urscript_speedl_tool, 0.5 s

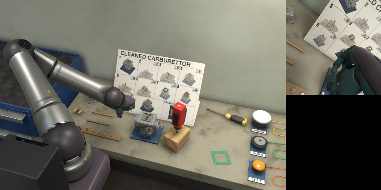R -93 974 1006, 1 100 4, 31 -4 95, 0, tips 17 36 106, 20 52 108, 7 44 68, -10 41 61, -22 40 55. Base. Camera 1097, 0 65 76, 100 0 0

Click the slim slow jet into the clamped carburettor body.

speedl(in_tool([-0.165, 0.034, 0.009, 0.00, 0.00, 0.00]), a=5)
rq_move(254)
set_thumb([0.000, 0.000, 0.000])
set_index([0.000, 0.000, 0.000])
set_middle([0.000, 0.000, 0.000])
set_ring([0.000, 0.000, 0.000])
set_little([0.000, 0.000, 0.000])
set_base([0.000, 0.000, 0.000])
